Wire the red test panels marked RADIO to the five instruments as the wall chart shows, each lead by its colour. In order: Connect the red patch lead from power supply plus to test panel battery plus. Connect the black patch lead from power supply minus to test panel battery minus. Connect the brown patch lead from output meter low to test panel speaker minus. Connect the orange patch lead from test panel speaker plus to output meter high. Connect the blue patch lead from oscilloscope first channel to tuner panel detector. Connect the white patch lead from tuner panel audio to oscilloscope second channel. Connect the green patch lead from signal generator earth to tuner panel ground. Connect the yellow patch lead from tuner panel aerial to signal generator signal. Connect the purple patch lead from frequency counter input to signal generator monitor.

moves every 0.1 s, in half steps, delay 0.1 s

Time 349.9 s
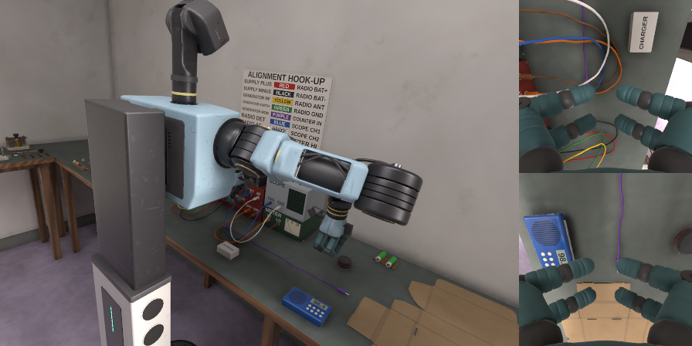C519 R576621433500600500562500579019t519482609i519518609m481517609r481482609e569540363 L494614491500600500438500421019t519517609i519483609m481483609r481517609e426572529

hold
hold
hold
hold
hold
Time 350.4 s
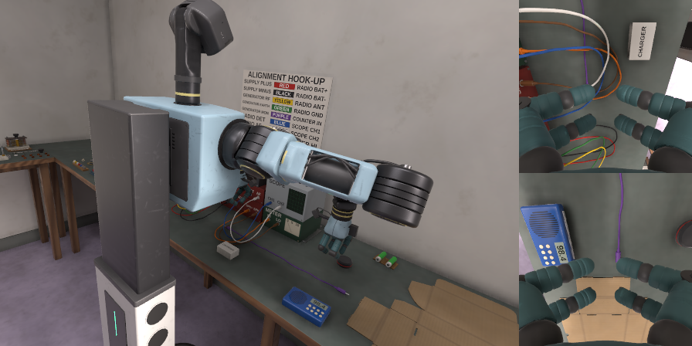C519 R575621434500600500562500579019t519482609i519518609m481517609r481482609e571540361 L493615491500600499438500421019t519517609i519483609m481483609r481517609e428572528

hold
hold
hold
hold
hold
